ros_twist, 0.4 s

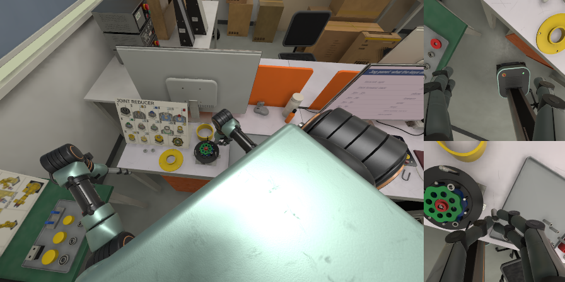R 392 -338 146, 0 -11 -99, -28 -95 10, 0, tips 0 -9 146, 12 12 147, -12 5 145. L 501 199 243, 0 0 -100, -16 -99 0, 126, tips 0 75 145, 12 -74 147, -12 -74 147. Base. Camera 106 -41 886, 39 -30 -87, -60 -80 0

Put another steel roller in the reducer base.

right_twist: {linear: {x: 0.113, y: 0.235, z: 0.029}, angular: {x: -0.06, y: -0.02, z: -1.11}}
right_gripper: {position: 0.000}
right_thumb: {thumb_x: 0.000, thumb_y: 0.000, thumb_z: 0.000}
right_index: {index_x: 0.000, index_y: 0.000, index_z: 0.000}
right_middle: {middle_x: 0.000, middle_y: 0.000, middle_z: 0.000}
left_twist: {linear: {x: 0.000, y: 0.001, z: 0.000}, angular: {x: 0.00, y: 0.00, z: 0.00}}
left_gripper: {position: 0.126}
left_thumb: {thumb_x: 0.000, thumb_y: 0.000, thumb_z: 0.000}
left_index: {index_x: 0.000, index_y: 0.000, index_z: 0.000}
left_middle: {middle_x: 0.000, middle_y: 0.000, middle_z: 0.000}
cmd_vel: {linear: {x: 0.000, y: 0.000}, angular: {z: 0.000}}
